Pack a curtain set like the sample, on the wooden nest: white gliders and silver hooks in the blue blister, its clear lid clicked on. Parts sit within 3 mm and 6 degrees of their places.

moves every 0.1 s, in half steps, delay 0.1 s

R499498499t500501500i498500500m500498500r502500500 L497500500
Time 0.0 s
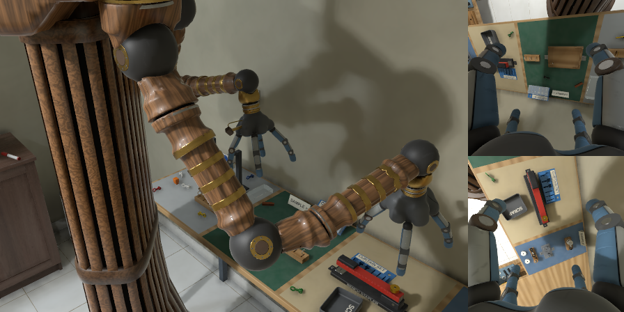C529 R602691480512597523594497465196t500390679i609500679m500609679r391500679e500651427 L515690583517596479402519508195t500610679i610500679m500390679r390500679e424644663

Rt500504501m500493502
Rt500523507m500485505
Rt500523507i498500500m500485504r502500500
Rt500523506i497500500m500485504r503500500
Rt500523503m500485503
Rt500520502i497500500m500485502r503500500
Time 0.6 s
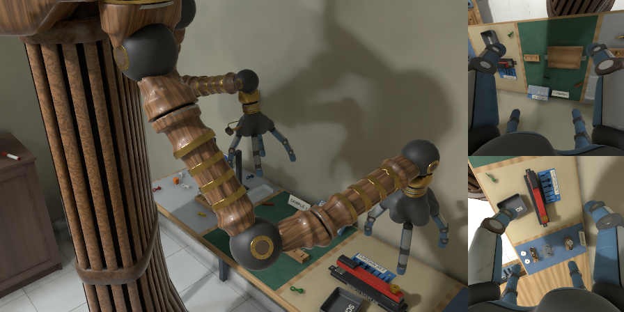C529 R602691480512597523594497465155t500417687i605500679m500591684r395500679e500651427 L515691583517596479402519508195t500610679i610500679m500390679r390500679e424644663

Rt500516501i496500500m500485502r504500500
Rt500510499i496500500m500485501r504500500 L499498499
Rt500507499i496500500m500485500r504500500
Rt500506498i496500500m500485500r504500500
Rt500506498i496500500m500485499r504500500
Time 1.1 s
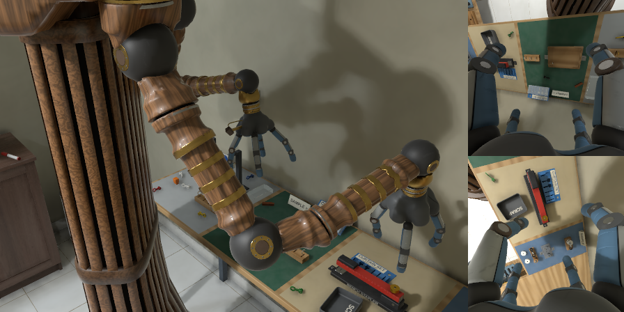C529 R602691480512597523594497465110t500439687i599500679m500568686r401500679e500651427 L515690583517596479402519508195t500610679i610500679m500390679r390500679e424644663

Rt500507498i496500500m500485499r504500500
Rt500508497i496500500m500485498r504500500
Rt500508497i496500500m500485498r504500500
R496498499t500508496i496500500m500486497r504500500
Rt500508495i496500499m500486496r504500499
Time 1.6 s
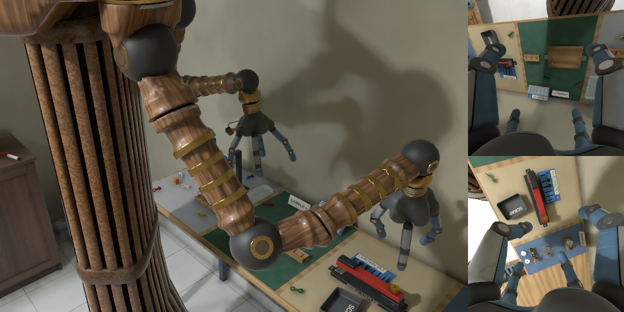C529 R602691480512597523594497465076t500451683i593500679m500546684r407500679e500651427 L515690583517596479402519508195t500610679i610500679m500390679r390500679e424644663

R496498499t500506497m500486496
R496498499m500486495
Rm500487495
Rm500487494
Rm500487494 Lt500502498i499500499m500501499r501500499
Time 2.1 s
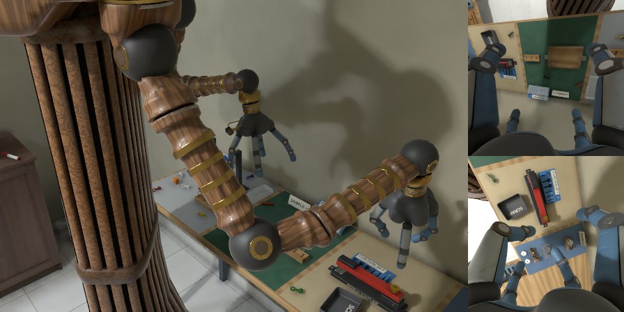C529 R602691480512597523594497465048t500458679i589500678m500526677r411500678e500651427 L515690583517596479402519508195t500610679i610500679m500390679r390500679e424644663

Rm500487493 Lt500484505i498500499m500515504r502500499
Rm500488493 Lt500477507i498500500r502500500
Rm500488492 Lt500477507i495500501m500515504r505500501
Rm500489492 Lt500477504i494500501m500515503r506500501
Rm500489492 Lt500477503m500515503
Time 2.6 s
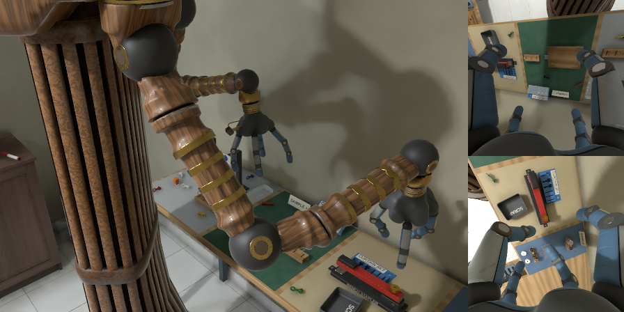C529 R602691480512597523594497465030t500458679i589500678m500507667r411500678e500651427 L515690583517596479402519508162t500587685i606500679m500406683r394500679e424644663

Rm500489491 Lt500480501i496500500m500515502r504500500
Rm500490491 Lt500485500i495500500m500515501r505500500
Rm500490491 Lt500490499i495500500m500515501r505500500
Rm500491490 Lt500492498i495500500m500515500r505500500
Rm500491490 Lt500493498i495500500m500515499r505500500
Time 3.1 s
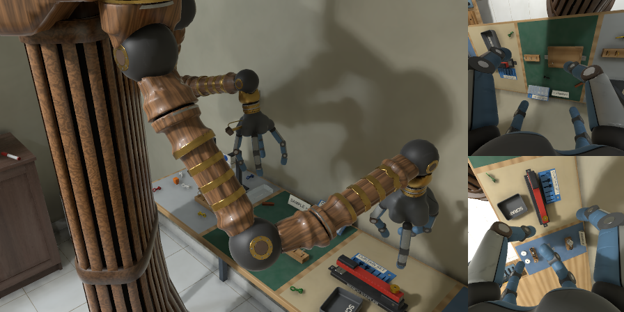C529 R602691480512597523594497465014t500458679i589500678m500492654r411500678e500651427 L515690583517596479402519508112t500560687i597500679m500428685r403500679e424644663

Rm500492490 Lt500493498i495500500m500515499r505500500
Rm500492489 Lt500492497i495500500m500515498r505500500
Rm500493489 Lt500492497m500515498
Rm500493489 Lt500492496m500514497
Rm500494489 L496500499t500493496m500514497
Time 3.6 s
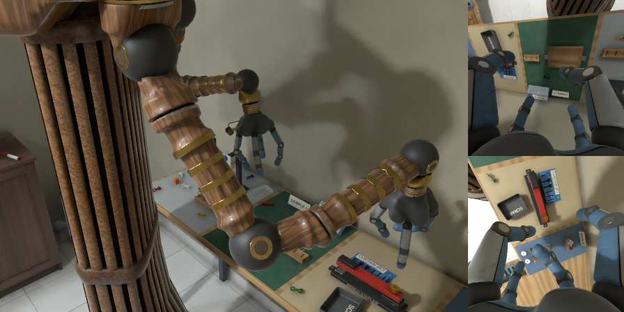C529 R602691480512597523594497465003t500458679i589500678m500480638r411500678e500651427 L515690583517596479402519508077t500548682i591500679m500451683r409500679e424644663

Rm500494489 Li499500500m500514496r501500500
Rm500496490 Lm500514496
Rm500497492 Lm500513495
Rm500499494 Lm500513495
Rt500501498m500500494 Lm500513494
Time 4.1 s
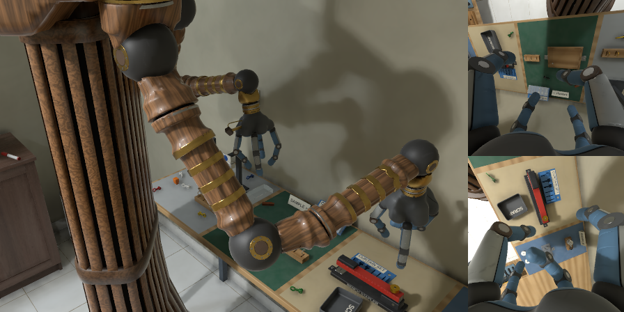C529 R602691480512597523594497465000t500458680i589500678m500473623r411500678e500651427 L514691583517596479402519508051t500542679i590500679m500471677r410500679e424644663

Lm500513494 B497501504
Rm500501495 Lm500512493 B490505515
Rt500501498m500501495 Lm500512493 B481509529
Rt500501498 Lm500512492 B471513542
Rt500502498 Lm500511492 B463517553
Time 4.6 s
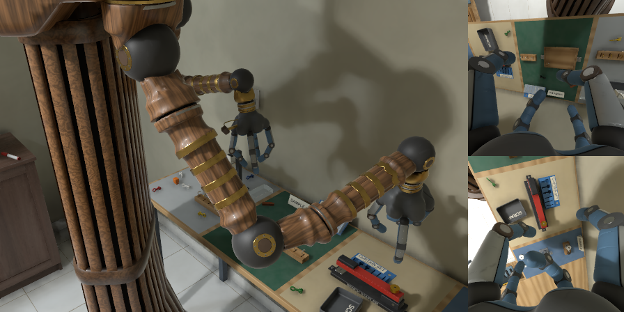C529 R600691493510596525596498471000t500460677i589500678m500474615r411500678e500651437 L506691590517596480402518502033t500542679i590500679m500490668r410500679e405643666

Rt500503498m500500499 Lm500511491 B457519562
Rt500503497 L494498502m500510491 B453520567
Lm500510491 B451520570
Rt500502498 Lm500509490 B452520570
Rt500503497 Lm500509490 B455519567
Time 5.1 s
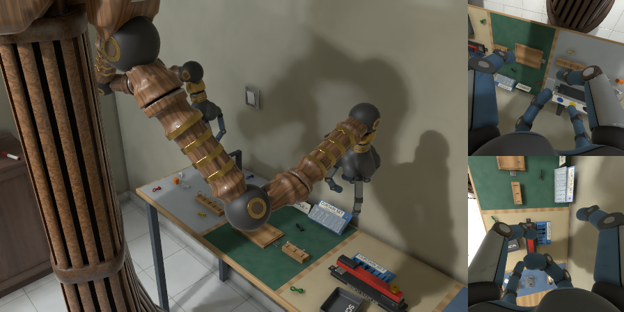C529 R576690548504597526600497496000t500464673i589500678m500474614r411500678e495651468 L461690618522596485404519477017t500542679i590500679m500506655r410500679e344643665

Lm500509490 B459517560
Rt500503497 Lm500508490 B465514551
Rt500503497 Lm500508489 B474512539
Lm500507489 B483508526
Lm500507489 B492504512
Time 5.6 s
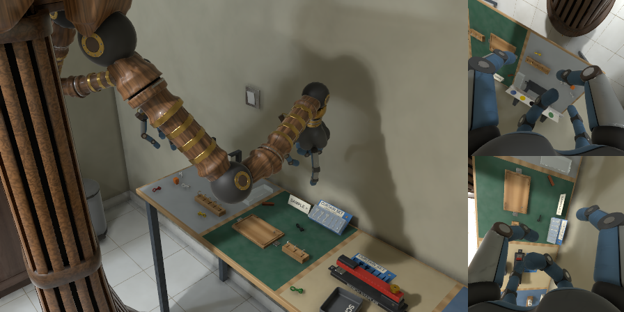C529 R550690584499597526599497516000t500468669i589500678m500474614r411500678e488651488 L423690630525596489411519459004t500542679i590500679m500518639r410500679e305644656

Rt500501499 Lm500506489
Lm500506489
Lm500504490
Lm500502492
Lt500497497m500501494
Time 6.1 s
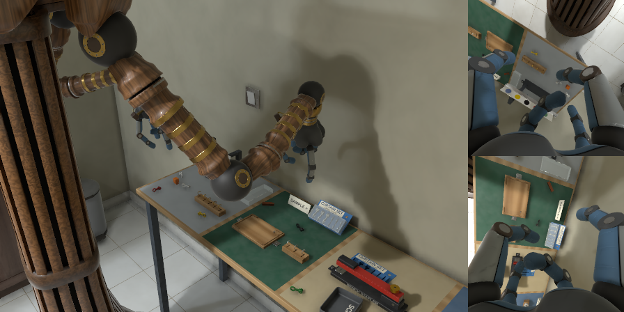C529 R550691585498597526599497517000t500469667i589500678m500474614r411500678e487651489 L423691631525596490411518458000t500542679i590500679m500527623r410500679e304644655

Lt500498498m500500495
Lm500500495
Lt500498498m500499496
Lm500499496
Lt500498498
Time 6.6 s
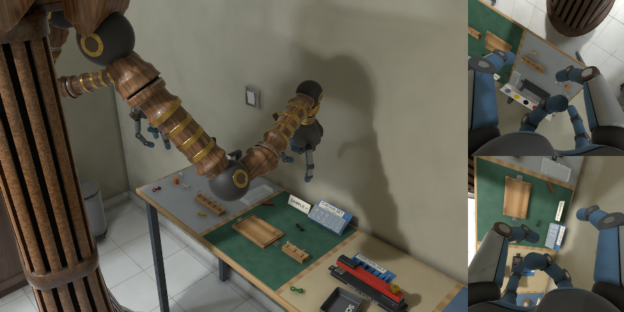C529 R549691585498597526599497517000t500469667i589500678m500474614r411500678e487651489 L422690631525596490411519458000t500539676i590500679m500526615r410500679e304644655

R497504497 L497504497t500498498
R497512497e503514501 L495514497t500498498e502516499
R497524499e504528501 L497526499t500498498e504534501
R497538499e503538501 L499536498t500498498e504542501
R499546498e499540503 L499546498t500498498e502542499
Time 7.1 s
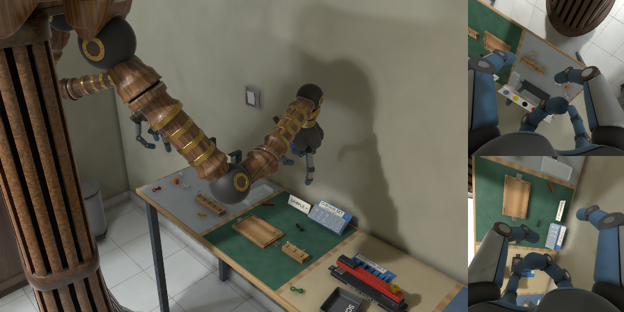C529 R549695585499597526599497517000t500469667i589500678m500474614r411500678e487657489 L422695631525596490411519458000t500536673i590500679m500526613r410500679e303649655

R499550498e499542503 L499550498t500498498e501542497
R497542499e501540502 L499542498t500498498e502542499
R497538497e503538501 L497538499t500498497e503542501
R497538497e503538501 L497538499t500498497e503542501
R497538499e503538501 L499538496t500498498e504542501
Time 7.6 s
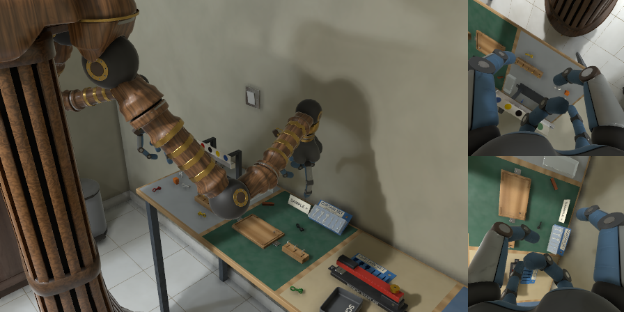C529 R549708585498597526599497517000t500469667i589500678m500474614r411500678e486668489 L422708631525596490411519458000t500532669i590500679m500526613r410500679e303660655

R499534498e505536503 L499536496e504542501
R499536498e504538501 L499536498t500499499e504542501
R499538498e503538501 L497536499e504542501
R497538499e503538501 L497538499e503542501
R497538499e503538501 L497540499e504542501
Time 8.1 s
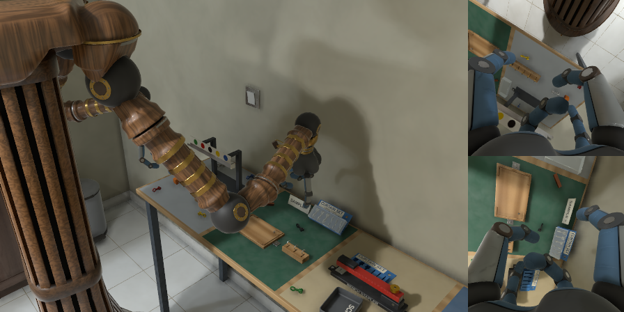C529 R549719585498597526599497517000t500469667i589500678m500474614r411500678e487679489 L422719631525596490411519458000t500530667i590500679m500526613r410500679e303671655

R499538498e503538501 L499540498e504544501
R499538498e503538501 L499538498e504544501
R497534499e504538501 L499534498e504544501
R497524499e506534500 L499524498e507542502
R499512498e505520503 L497512499e505526503
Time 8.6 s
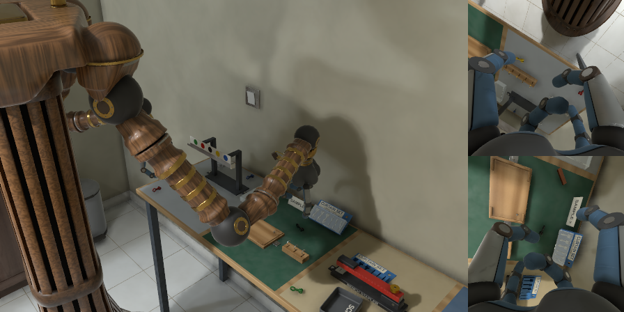C529 R549730585498597526599497517000t500469667i589500678m500474614r411500678e487690488 L422729631525596490411519458000t500530667i590500679m500526613r410500679e303683655

Re503504501
hold
hold
hold
L499500498
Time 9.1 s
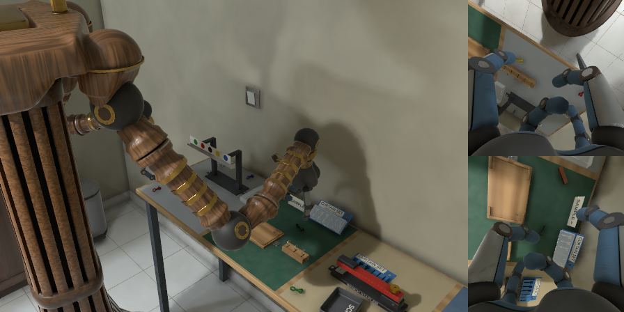C529 R549731585498597526599497517000t500469667i589500678m500474614r411500678e487691489 L422730631525596490411519458000t500530667i590500679m500526613r410500679e303683655

hold
L500502500
hold
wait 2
E492498
E468492
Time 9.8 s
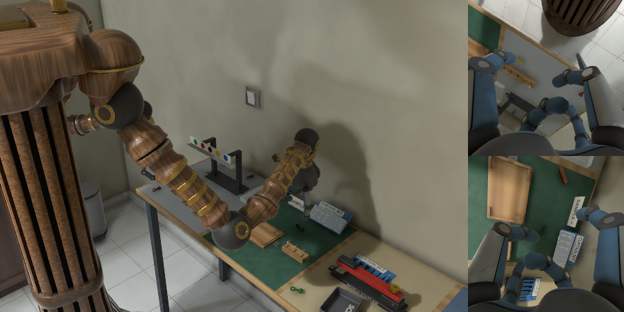C529 R549731585498597526599497517000t500469667i589500678m500474614r411500678e487691489 L422731631525596490411519458000t500530667i590500679m500526613r410500679e304684655

E436484
E406476
E388472
E388472
E405477
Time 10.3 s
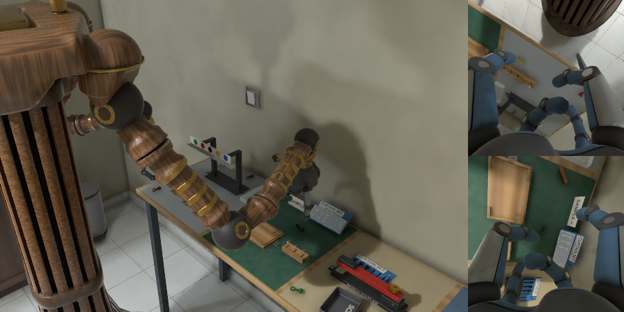C529 R549731585498597526599497517000t500469667i589500678m500474614r411500678e487691489 L422731631525596490411519458000t500530667i590500679m500526613r410500679e304684655

E438485
hold
hold
hold
hold
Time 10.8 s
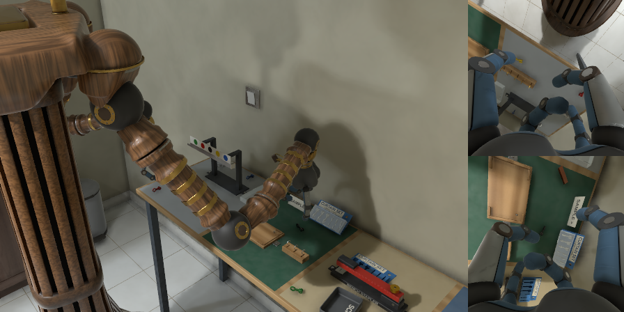C529 R549731585498597526599497517000t500469667i589500678m500474614r411500678e487691489 L422731631525596490411519458000t500530667i590500679m500526613r410500679e304684655

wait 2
Rt500509499
Rt500506506
Rt500509503
Rt500514497
Rt500517493
Rt500517492
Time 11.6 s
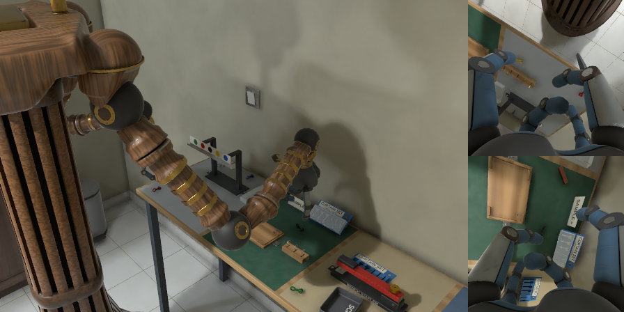C529 R549731585498597526599497517000t500484668i589500678m500474614r411500678e487691489 L422731631525596490411519458000t500530667i590500679m500526613r410500679e304684655

Rt500516492
Rt500515491
Rt500515490
Rt500514490
Rt500514489
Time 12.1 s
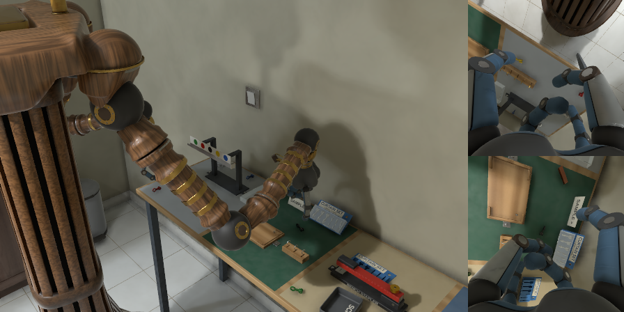C529 R549731585498597526599497517000t500509654i589500678m500474614r411500678e487691489 L422731631525596490411519458000t500530667i590500679m500526613r410500679e304684655

Rt500513489
R499498497500502500500t500511489
R506496490499510502500
R516494479496524507500
R534490462494546513500t500508491
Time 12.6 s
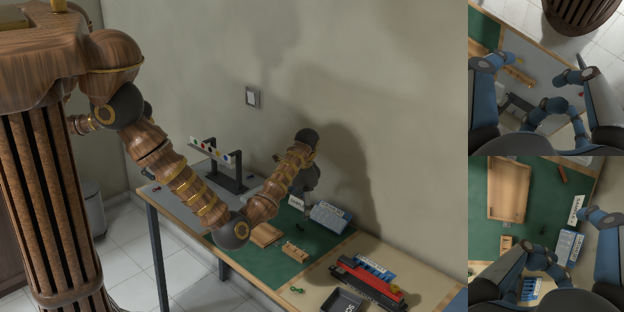C529 R550730584499597525599499511000t500518648i589500678m500476613r411500678e488691489 L422731631525596490411519458000t500530667i590500679m500526613r410500679e304684655

R549490446492566516500
R557498437488578519500e517490504
R558510435486582517500e518488505
R560520436488584516500e515490507
R558530435487586513500e512490510
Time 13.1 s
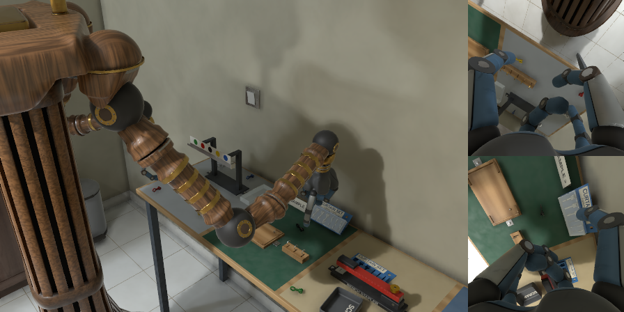C529 R565731568497598517582512445000t500518648i589500678m500476613r411500678e491688490 L422731631525596490411519458000t500530667i590500679m500526613r410500679e304684655

R558534435485586512500e514490511
R558534435486584510500e517486511
R557532437486584507500e519484512
R558532435485586505500e522480514
R559532438485586505500e525478516
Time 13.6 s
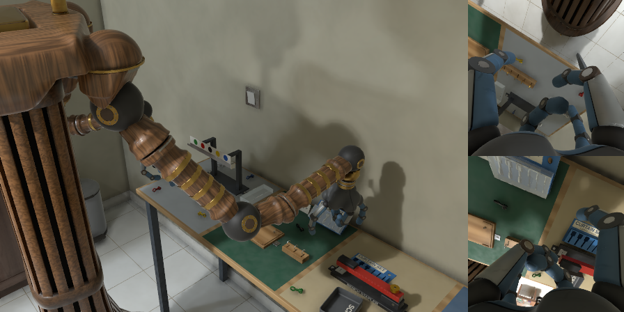C529 R582741550495600507512508401000t500518648i589500678m500476613r411500678e496684493 L422731631525596490411519458000t500530667i590500679m500526613r410500679e304684655

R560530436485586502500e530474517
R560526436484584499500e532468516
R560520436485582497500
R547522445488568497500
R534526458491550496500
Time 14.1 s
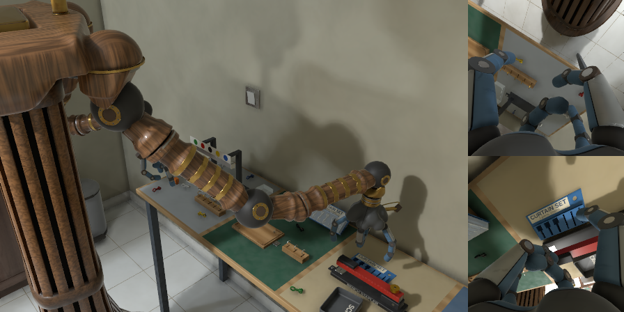C529 R598749532494600498436495423000t500518648i589500678m500476613r411500678e505675498 L422731631525596490411519458000t500530667i590500679m500526613r410500679e304684655

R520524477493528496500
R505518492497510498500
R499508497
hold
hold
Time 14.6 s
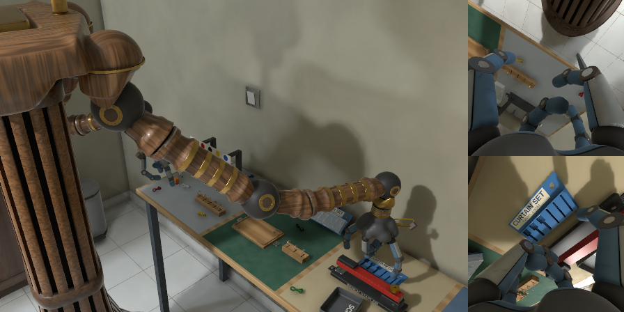C529 R602754528494600496423492437000t500518648i589500678m500476613r411500678e507673499 L422731631525596490411519458000t500530667i590500679m500526613r410500679e304684655

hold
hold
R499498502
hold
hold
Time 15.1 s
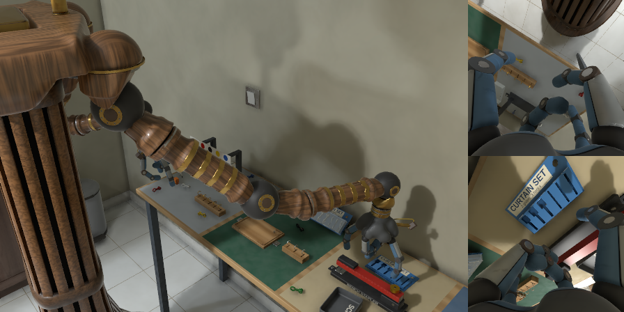C529 R602754528494600495423492436000t500518648i589500678m500476613r411500678e507673500 L422731631525596490411519458000t500530667i590500679m500526613r410500679e304684655

hold
R496476500
R496454500
R498446499
R498452499
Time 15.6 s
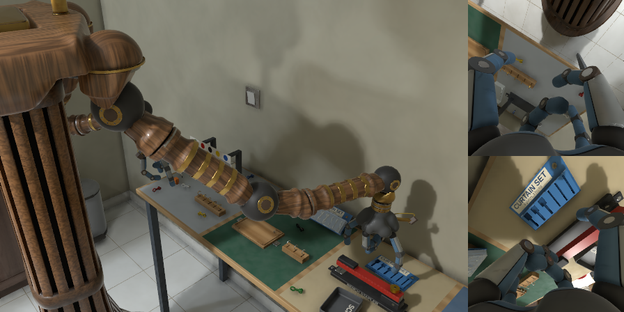C529 R602746528495600495423493436000t500518648i589500678m500476613r411500678e506674498 L422731631525596490411519458000t500530667i590500679m500526613r410500679e304684655

R498470499
hold
R498498499
hold
Rt500491513
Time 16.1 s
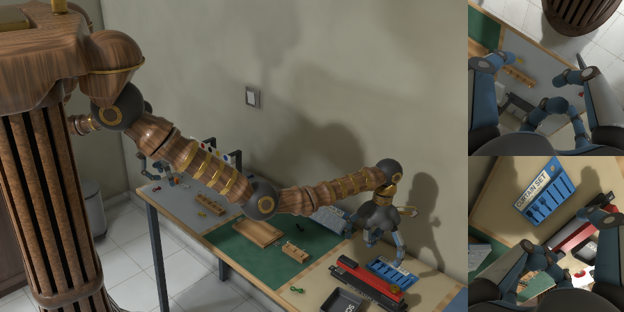C529 R602743528494600495423493436000t500518648i589500678m500476613r411500678e507673498 L422731631525596490411519458000t500530667i590500679m500526613r410500679e304684655

Rt500489510
Rt500491504
Rt500491504
Rt500491504
Rt500491504
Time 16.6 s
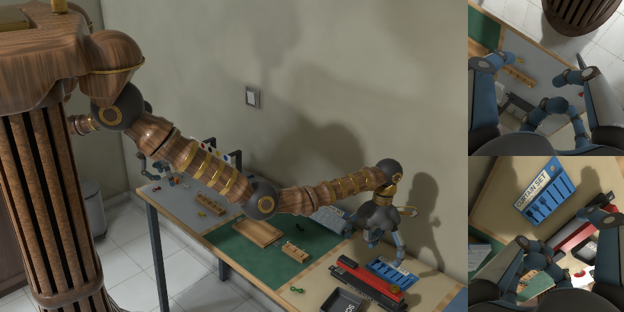C529 R602743528494600495423492436000t500504660i589500678m500474613r411500678e507673498 L422731631525596490411519458000t500530667i590500679m500526613r410500679e304684655

Rt500491503
Rt500491503
Rt500491503
Rt500491503
Rt500491502
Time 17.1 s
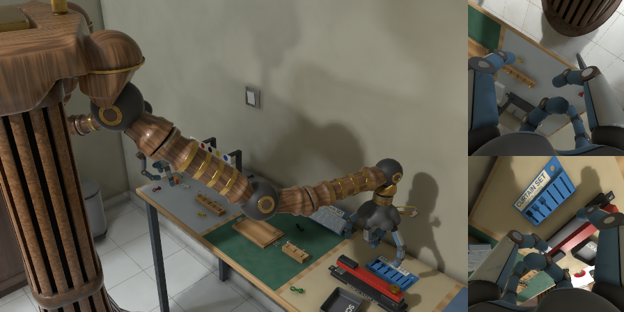C529 R602743528494600495423492436000t500490664i589500678m500474613r411500678e507673498 L422731631525596490411519458000t500530667i590500679m500526613r410500679e304684655

Rt500491502
Rt500491502
R498498499501500498500t500491501
R507500497504502493500t500491501e499500490
R518502490508502488500t500491501
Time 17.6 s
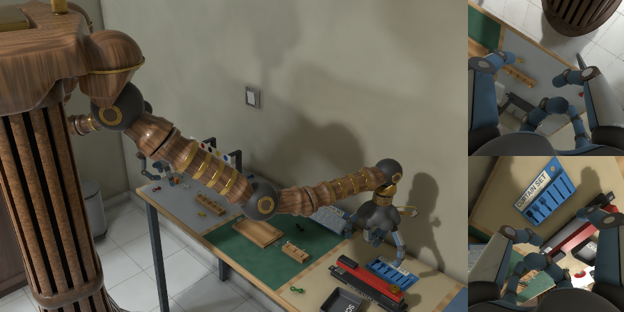C529 R603743528496600497423495437000t500475667i589500678m500474613r411500678e506674497 L422731631525596490411519458000t500530667i590500679m500526613r410500679e304684655

R535514482517502478500
R550528477525504468500t500497500
R550538477524504470500
R543538485521504475500
R528532494512502484500
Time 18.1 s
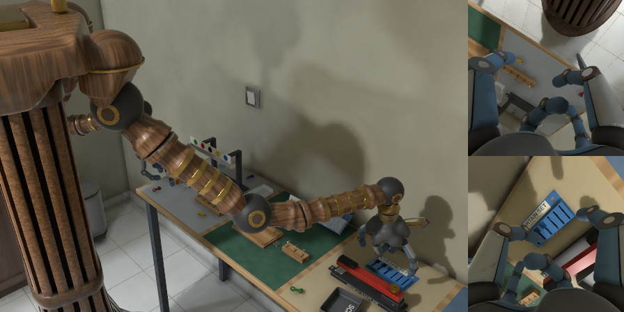C529 R616751524519597515423524441000t500470667i589500678m500474613r411500678e501680491 L422731631525596490411519458000t500530667i590500679m500526613r410500679e304684655

R510524499
R502512501
hold
hold
R497504501501500498500t500500499
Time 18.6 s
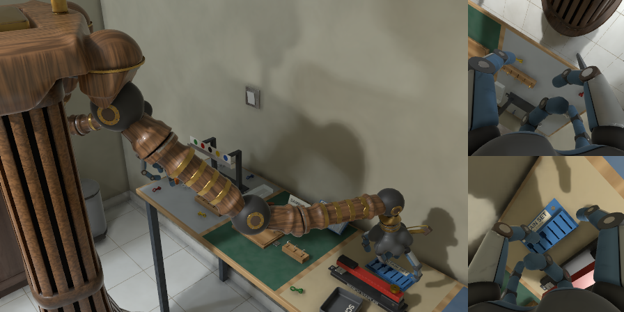C529 R618754523521596516424527441000t500470667i589500678m500474613r411500678e500680491 L422731631525596490411519458000t500530667i590500679m500526613r410500679e304684655

R499514502
R502522501t500500499
R503526502t500500499
R503526502
R502520501
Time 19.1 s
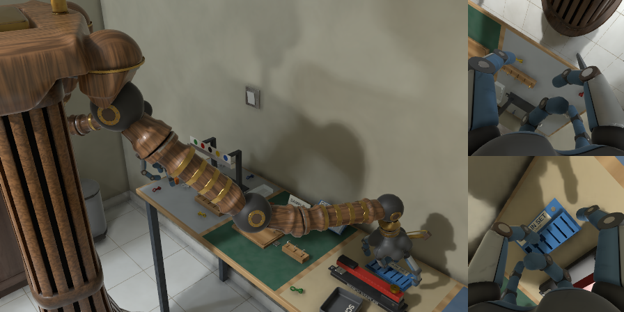C529 R619761524522596517424527441000t500470666i589500678m500474613r411500678e502679493 L422731631525596490411519458000t500530667i590500679m500526613r410500679e304684655

R499514502
R499508502
R500502500
hold
hold
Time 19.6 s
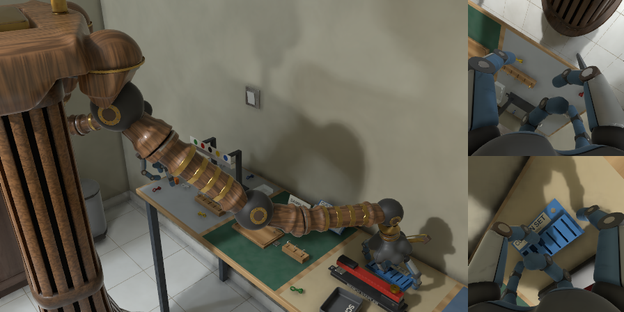C529 R619764524522596517424528441000t500470666i589500678m500474613r411500678e502678494 L422731631525596490411519458000t500530667i590500679m500526613r410500679e304684655

hold
Ri491500501r509500501
hold
Ri491500501r509500501
Ri491500501r509500501
R497498501i491500500r509500500
Rt500498503i492500500r508500500
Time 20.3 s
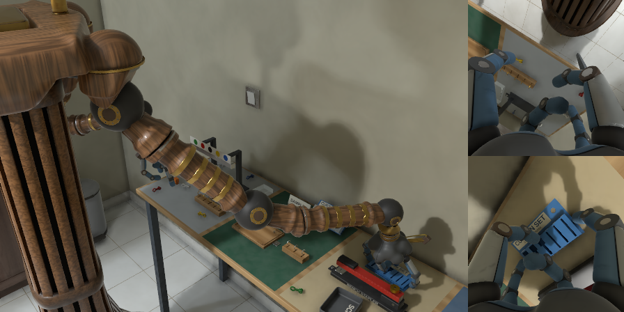C529 R619764524522596517424528441000t500471666i578500680m500474613r422500680e502678494 L422731631525596490411519458000t500530667i590500679m500526613r410500679e304684655

Rt500498505i491500500r509500500
Rt500498505i491500500r509500500
Rt500497504
Rt500495504r509500500
Rt500495504
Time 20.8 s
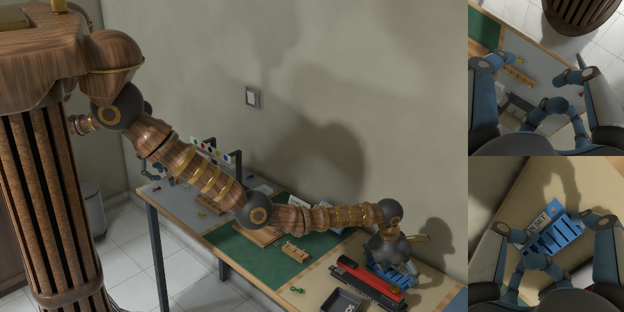C529 R619764524522596517424528441000t500467672i577500680m500474613r423500680e502678494 L422731631525596490411519458000t500530667i590500679m500526613r410500679e304684655

Rt500495504
hold
R496490500
R492480502
R479464510e481520488
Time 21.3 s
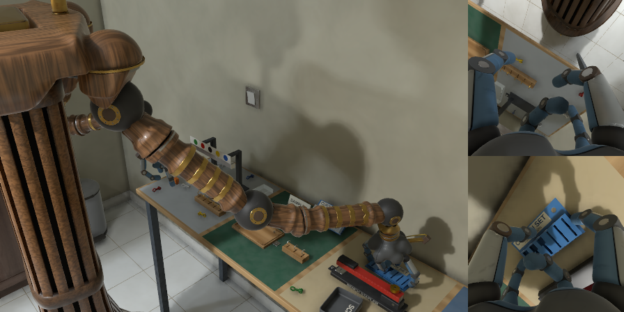C529 R619762524522596517424527441000t500461677i577500680m500474613r423500680e501679493 L422731631525596490411519458000t500530667i590500679m500526613r410500679e304684655

R462448518e468532484
R442438527
R433434533500498500500
R454460523
R485486509
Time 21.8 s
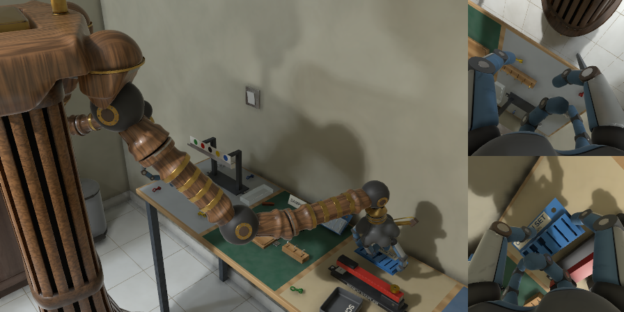C529 R606748531523596517425529441000t500461677i577500680m500474613r423500680e490690491 L422731631525596490411519458000t500530667i590500679m500526613r410500679e304684655

hold
hold
hold
L497498498
R496496500
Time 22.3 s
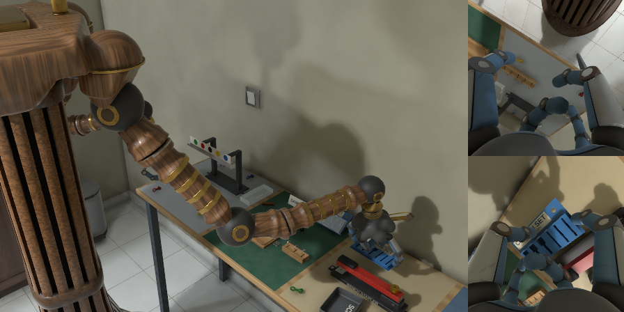C529 R606748531522596517424528441000t500461677i578500680m500474613r423500680e490689491 L422731631525596490411519458000t500530667i590500679m500526613r410500679e304684655

hold
hold
hold
R462472518
R427448536
